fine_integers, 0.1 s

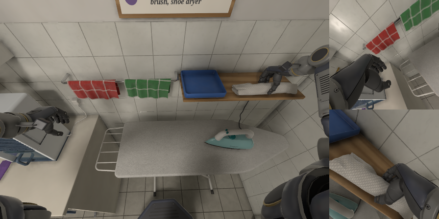R 580 -529 1263, 1 0 -100, 100 8 1, 47, tips 16 2 124, 21 64 126, 4 63 126, -13 62 122, -28 90 109. L 409 370 1252, 9 0 -100, -100 0 -9, 37, tips 15 -21 124, 21 -73 125, 4 -73 125, -13 -73 122, -28 -74 109. Base. Camera 110 -6 1684, 64 -4 -77, -7 -100 0
58043,-52880,126250,21311,22978,57,4691,1648,156,12421,2104,6369,12611,421,6325,12587,-1256,6188,12218,-2808,9036,10886,40891,37041,125209,-21801,21731,-909,3657,1512,-2104,12437,2075,-7266,12500,393,-7255,12528,-1289,-7314,12203,-2799,-7436,10937,0,0,0

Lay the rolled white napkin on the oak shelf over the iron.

58026,-52814,126005,21314,22983,57,3194,1554,2153,12407,2068,5444,12355,445,5743,12372,-1225,5812,12099,-2772,9053,10894,40902,37030,125210,-21806,21735,-931,3631,1523,-2095,12438,2072,-7271,12498,398,-7190,12522,-1286,-7319,12200,-2793,-7453,10936,-14,-6,1
